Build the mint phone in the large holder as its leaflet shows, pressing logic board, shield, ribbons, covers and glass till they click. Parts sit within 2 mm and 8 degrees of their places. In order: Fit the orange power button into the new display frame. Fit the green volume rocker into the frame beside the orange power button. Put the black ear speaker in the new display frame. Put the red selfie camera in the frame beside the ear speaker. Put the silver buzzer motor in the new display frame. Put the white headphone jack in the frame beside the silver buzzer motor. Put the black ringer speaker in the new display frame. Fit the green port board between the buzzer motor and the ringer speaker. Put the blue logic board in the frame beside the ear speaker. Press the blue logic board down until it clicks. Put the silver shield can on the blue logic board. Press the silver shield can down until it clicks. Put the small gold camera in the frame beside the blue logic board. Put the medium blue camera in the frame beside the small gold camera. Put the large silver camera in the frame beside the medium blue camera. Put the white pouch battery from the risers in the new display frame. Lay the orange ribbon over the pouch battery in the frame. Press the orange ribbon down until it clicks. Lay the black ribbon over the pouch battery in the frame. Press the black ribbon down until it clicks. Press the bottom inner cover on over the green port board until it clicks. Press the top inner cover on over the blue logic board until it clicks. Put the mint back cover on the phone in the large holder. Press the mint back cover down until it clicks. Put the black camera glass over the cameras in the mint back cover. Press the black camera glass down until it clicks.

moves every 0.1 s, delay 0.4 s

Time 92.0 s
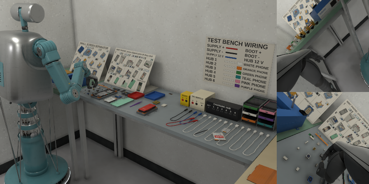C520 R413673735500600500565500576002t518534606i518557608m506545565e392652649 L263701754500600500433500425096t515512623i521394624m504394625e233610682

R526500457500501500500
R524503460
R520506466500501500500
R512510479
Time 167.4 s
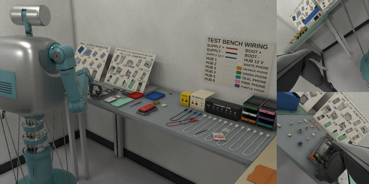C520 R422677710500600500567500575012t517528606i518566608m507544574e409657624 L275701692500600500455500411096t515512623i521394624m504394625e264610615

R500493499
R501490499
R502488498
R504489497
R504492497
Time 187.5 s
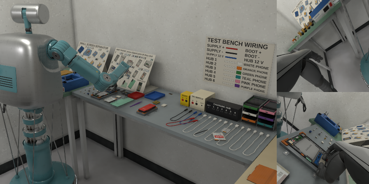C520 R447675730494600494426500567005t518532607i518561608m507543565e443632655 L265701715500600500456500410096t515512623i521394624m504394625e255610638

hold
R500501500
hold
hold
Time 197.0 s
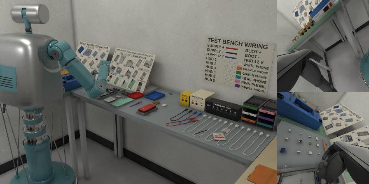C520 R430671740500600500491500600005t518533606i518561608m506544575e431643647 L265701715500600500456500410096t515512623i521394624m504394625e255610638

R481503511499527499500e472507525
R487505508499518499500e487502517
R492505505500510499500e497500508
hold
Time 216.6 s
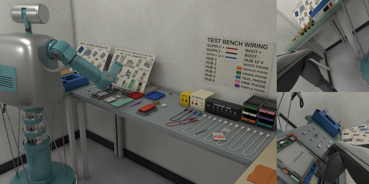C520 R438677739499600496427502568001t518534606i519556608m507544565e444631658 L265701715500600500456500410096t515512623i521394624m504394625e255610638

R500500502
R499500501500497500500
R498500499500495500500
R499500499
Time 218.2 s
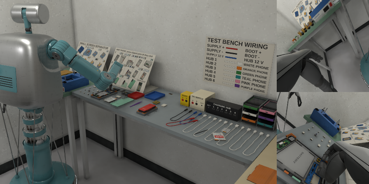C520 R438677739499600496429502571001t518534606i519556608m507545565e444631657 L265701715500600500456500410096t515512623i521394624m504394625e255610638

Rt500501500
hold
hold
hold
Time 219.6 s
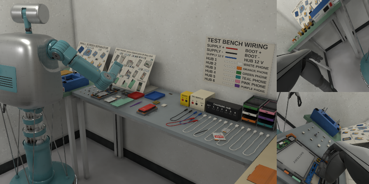C520 R438677739499600496429502571003t517534606i519558608m507545565e444631657 L265701715500600500456500410096t515512623i521394624m504394625e255610638

R500491500
hold
hold
hold
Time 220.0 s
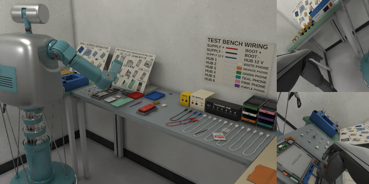C520 R438672739499600496429502571003t517534606i519560608m507544571e445630657 L265701715500600500456500410096t515512623i521394624m504394625e255610638

R492500501t500496500i499503500
R482500503
R470500505501501500500
R462500506
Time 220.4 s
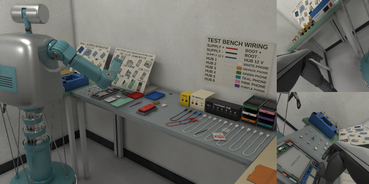C520 R438670739499600496429502571003t517534606i519560608m507544574e445629657 L265701715500600500456500410096t515512623i521394624m504394625e255610638

R457500506502501499500
R457500507
R458502507501501500500
R462504506501501500500
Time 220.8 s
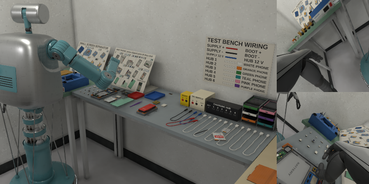C520 R431670740499600497430502571008t517530606i518563608m507544574e444631657 L265701715500600500456500410096t515512623i521394624m504394625e255610638

R473506504
R485506502501500500500
R494504501
hold
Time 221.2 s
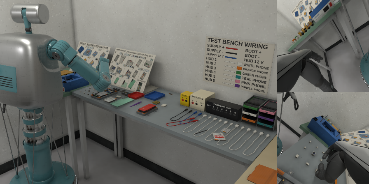C520 R413670743500600499431501572008t517530606i518563608m507544574e440635659 L265701715500600500456500410096t515512623i521394624m504394625e255610638

hold
hold
hold
hold
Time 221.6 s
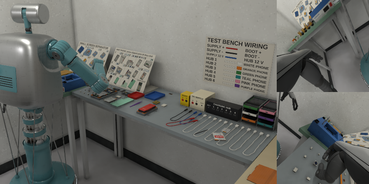C520 R405672744500600500431501572008t517530606i518563608m507544574e436638660 L265701715500600500456500410096t515512623i521394624m504394625e255610638

hold
R498508497500501500500
R495515495
R496516496
R498512498
R500509500
R500506500
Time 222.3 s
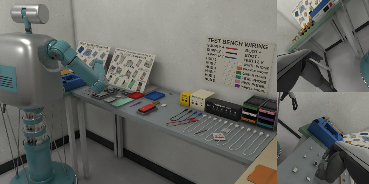C520 R405673744500600500431500573008t517530606i518563608m507544574e436638660 L265701715500600500456500410096t515512623i521394624m504394625e255610638

hold
hold
hold
Rt500505500i501495500
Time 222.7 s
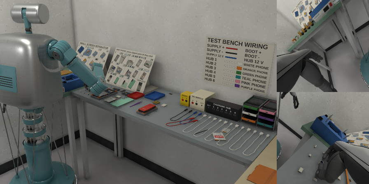C520 R404679743500600500432500573008t517530606i518563608m507544574e435640658 L265701715500600500456500410096t515512623i521394624m504394625e255610638

hold
Ri501495500
Ri500495500
Rt500499500i500497500
Rt500499499i500498498
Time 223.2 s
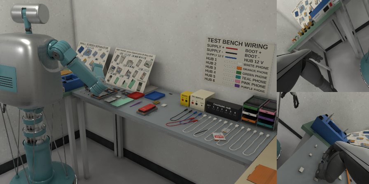C520 R404680743500600500432500573005t517532606i518561608m507544574e435640658 L265701715500600500456500410096t515512623i521394624m504394625e255610638

Rt501502498i501498497m500500497
hold
Rt500504498i500497499m500500497
Rt500503499m500500497
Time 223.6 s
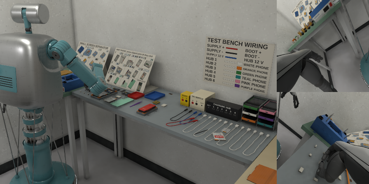C520 R404679743500600500432500573002t517533607i518557609m507544574e435640658 L265701715500600500456500410096t515512623i521394624m504394625e255610638

Rm500500497
Ri501496499m500500497
hold
R500499500i501496498m500500497
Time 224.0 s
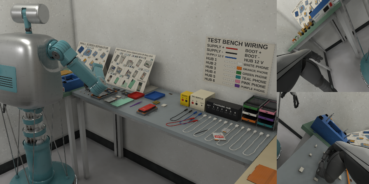C520 R404680743500600500432500573002t518534606i519558607m507544571e435640658 L265701715500600500456500410096t515512623i521394624m504394625e255610638

R500495500
R500491500
R500487500
R500487500
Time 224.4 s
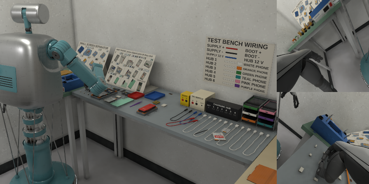C520 R404679743500600500432500573002t518534606i519557608m507544567e435640658 L265701715500600500456500410096t515512623i521394624m504394625e255610638

R500489500
R500492500
hold
R500499500
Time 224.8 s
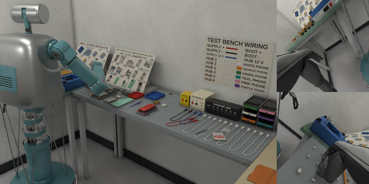C520 R404675743500600500432500573002t518534606i519557608m507544565e436639658 L265701715500600500456500410096t515512623i521394624m504394625e255610638

hold
hold
R506497500
R515495500
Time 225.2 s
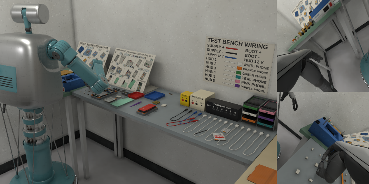C520 R404673743500600500432500573002t518534606i519557608m507544565e436638659 L265701715500600500456500410096t515512623i521394624m504394625e255610638

R529495499500499500500
R538497499
R540499499499499500500
R538500499499498500500
R536500499
R536500499499499499500
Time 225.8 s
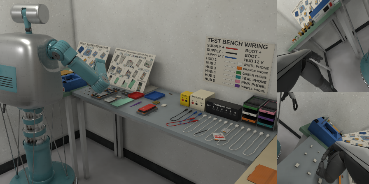C520 R410671742500600500431500573002t518534606i519557608m507544565e439636658 L265701715500600500456500410096t515512623i521394624m504394625e255610638

R537503499499499499500t500504498m500501499
R536506500
R523510499499499500500
R509510499
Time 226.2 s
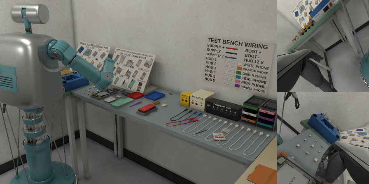C520 R427671742500600499430501571002t518534607i519557608m507544565e443632657 L265701715500600500456500410096t515512623i521394624m504394625e255610638

R501507500
hold
hold
hold
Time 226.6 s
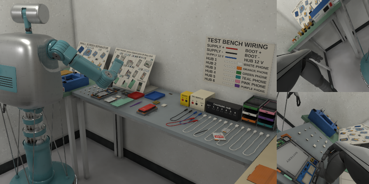C520 R440673742500600498429502570002t518534607i519557608m507545565e445629659 L265701715500600500456500410096t515512623i521394624m504394625e255610638

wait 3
R500501500499500501500
R500502501498500502500
R500504501498500502500
R500504500
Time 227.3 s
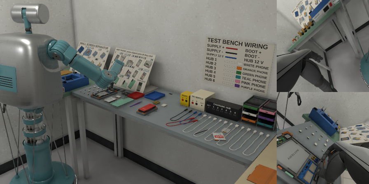C520 R441675742501600497428502570002t518534607i519557608m507545565e445629659 L265701715500600500456500410096t515512623i521394624m504394625e255610638

R500503501500498500500
R499502502501496500500
R499501501
R498501499
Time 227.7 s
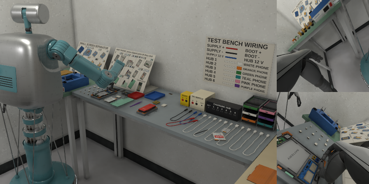C520 R441676742498600495428502570002t518534607i519557608m507545564e444629661 L265701715500600500456500410096t515512623i521394624m504394625e255610638

R499501498500502500500
R500500498500504500500
R502500500499505500500
R502500501500505500500
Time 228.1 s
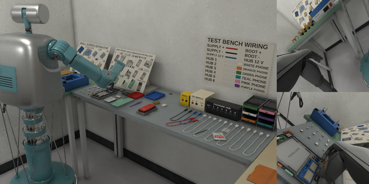C520 R441677742498600496426502567002t517534607i519557608m507545564e444630662 L265701715500600500456500410096t515512623i521394624m504394625e255610638

R500500502500503500500
hold
R499501500500497500500
R499501499500494500500
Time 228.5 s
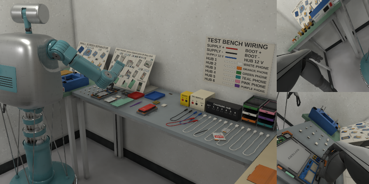C520 R441677742498600495430502571002t518534607i519557608m507545564e444630660 L265701715500600500456500410096t515512623i521394624m504394625e255610638

R499500499500497500500
R500500500
R500500500500501500500
hold
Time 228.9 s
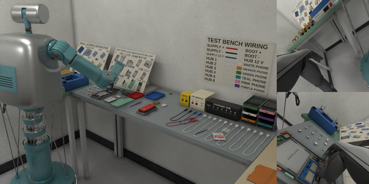C520 R441677742498600496429502571002t517534607i519557608m507545564e444630660 L265701715500600500456500410096t515512623i521394624m504394625e255610638

hold
Rt500502499i500498500
Rt500501500i500499500
Rt500499500i500501500
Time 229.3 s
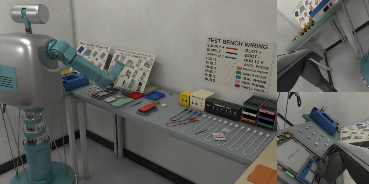C520 R440677742498600496428502570002t517534607i519557608m507545564e444630661 L265701715500600500456500410096t515512623i521394624m504394625e255610638

Rt500498500i500502499
hold
Rt501500500i499503500m500499504
Rt500501500m500499506
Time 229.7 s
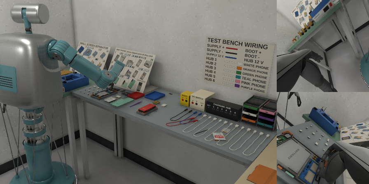C520 R440677742498600496428502570002t517534607i519557608m507545564e444630661 L265701715500600500456500410096t515512623i521394624m504394625e255610638

Rm500500506
Rm499500506
Rm499500502
Rm500500502
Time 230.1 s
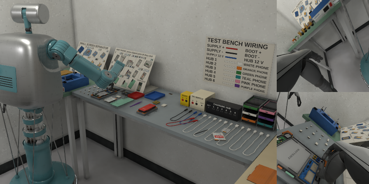C520 R440677742498600496428502570005t518532607i518560608m507544566e444630661 L265701715500600500456500410096t515512623i521394624m504394625e255610638

R500500501m500500502
R499500501
R499500501
hold
hold
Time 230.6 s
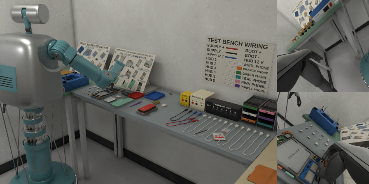C520 R440677742498600496428502570004t518533607i518561608m506544572e444630661 L265701715500600500456500410096t515512623i521394624m504394625e255610638

R501500500t500501499
R501498499
R501494499
R500489499
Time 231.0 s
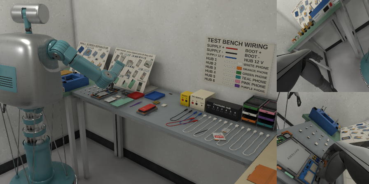C520 R440677742498600495428502570005t517532607i518561608m506544574e444630661 L265701715500600500456500410096t515512623i521394624m504394625e255610638

R500485500
R501485500
R501489500
R500494500
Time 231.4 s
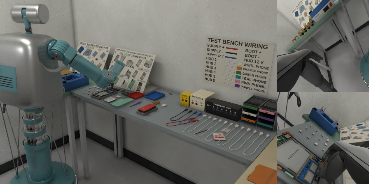C520 R440676742498600496428502570004t517533606i518561608m506544574e444630661 L265701715500600500456500410096t515512623i521394624m504394625e255610638

hold
R500499500
hold
hold
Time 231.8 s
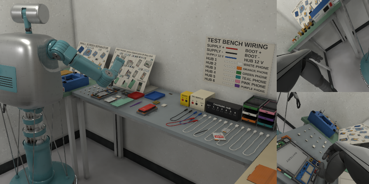C520 R441670742498600496428502570004t517533606i518561608m506544574e446628661 L265701715500600500456500410096t515512623i521394624m504394625e255610638

Rt500499502i500501502m500500501
Rt501493508i499510511m500500511
Rt501480517i498525517m498514534
Rt499466517i501537514m497537547
Rt498465509i504531505m498558538
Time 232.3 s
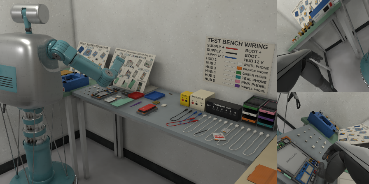C520 R441670742498600496428502570004t517533606i518561608m506544574e446628661 L265701715500600500456500410096t515512623i521394624m504394625e255610638

Rt497474500m500544518
Ri503508498m501527502
Rt499494499m500513499
hold
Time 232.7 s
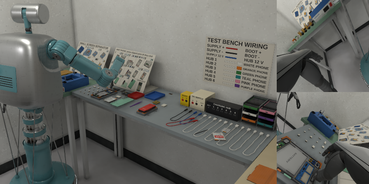C520 R441670742498600496428502570057t518507625i517594626m504565617e446628661 L265701715500600500456500410096t515512623i521394624m504394625e255610638

Rt500499500m500504500
R500500498t500509501i500493501m500495500
R501497492t500514501i500487501m500489500
R503495484t500515501i500485501m500488500
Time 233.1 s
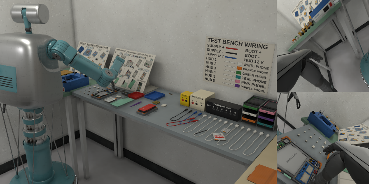C520 R441670742498600496428502570096t515488623i521606624m504604625e446628661 L265701715500600500456500410096t515512623i521394624m504394625e255610638

R505496472501499500500t500513500i500488500m500488500
R507498461502499500500t500513500i500488500m500488500
R508499455502499500500t500512500i500488500m500488500
R508499454501499500500t500506500i500495500m500488500
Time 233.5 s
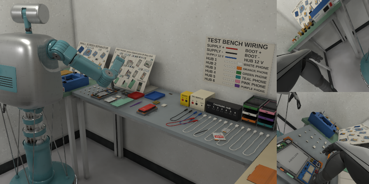C520 R441669739498600496428502570084t515498624i521596625m504598625e446627659 L265701715500600500456500410096t515512623i521394624m504394625e255610638

R508500454501499500500t500504500i500495500m500495500e502483455
R508500455501498500500t500502500m500495500
R508501457501498500500t500503500i500497500m500501500
R507500462t500501500m500498500
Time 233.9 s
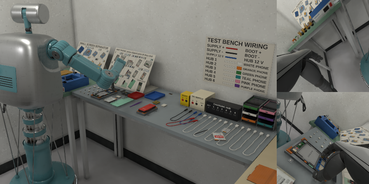C520 R444668723499600498428500569054t515513624i521581625m504584625e449624643 L265701715500600500456500410096t515512623i521394624m504394625e255610638

R505500473500499500500t500502500i500498500
R503500484t500506500i500495500m500497500
R501501493t499500500i501500500m500499500
Rt500499500
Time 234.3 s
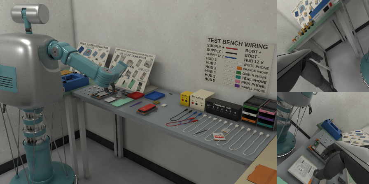C520 R447668706499600500426499568048t515516624i521578625m504579625e449615624 L265701715500600500456500410096t515512623i521394624m504394625e255610638

hold
Ri500501500
hold
hold
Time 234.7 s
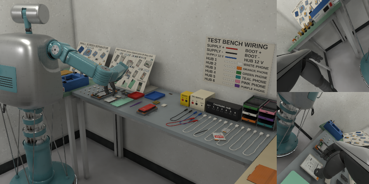C520 R448668698499600501426499567042t515519624i521575625m504577625e448611618 L265701715500600500456500410096t515512623i521394624m504394625e255610638

hold
R500500499e491518500
Re483535503
R500500500e479540507
Re479538511
Re478537515
